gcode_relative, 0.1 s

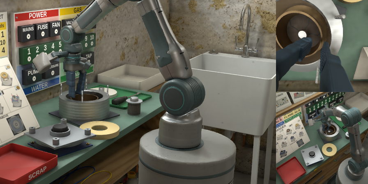R 528 -118 105, 0 0 -100, 38 93 0, 24. Base. Camera -357 1470 632, 34 -90 -27, -93 -36 4

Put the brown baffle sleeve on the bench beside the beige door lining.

G91 G1 X-0.1 Y-0.8 Z-9.6
